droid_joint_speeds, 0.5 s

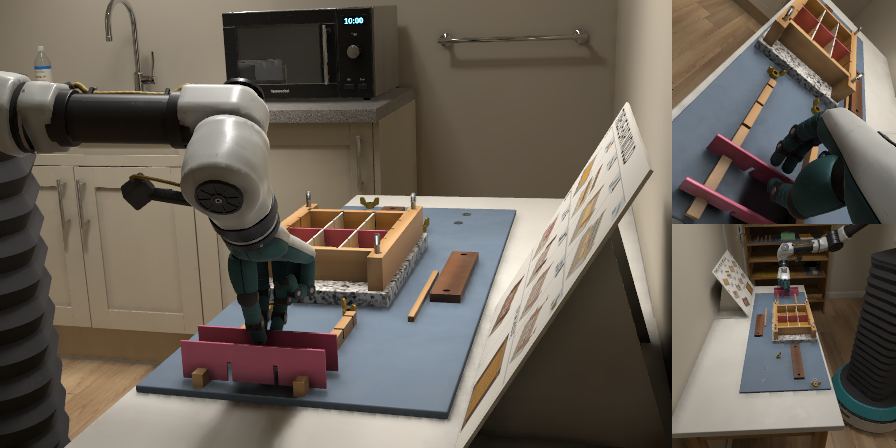R joints 18 47 61 81 -82 -84, 405 -503 54, 0 0 -100, 50 86 0, 11, tips 15 35 124, 23 61 125, 7 61 125, -10 40 65, -21 39 59. Torso joints 454. Base. Camera 273 -1380 387, 23 94 -24, 97 -25 -4

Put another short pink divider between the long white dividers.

[0.01, -0.01, -0.02, -0.01, 0.00, -0.01, 1.00, 0.000, 0.006, 0.003, 0.001, -0.013, 0.003, 0.000, -0.016, 0.004, 0.000, -0.001, 0.005, 0.000, 0.001, 0.003, 0.000, 0.000, 0.000, 0.000]
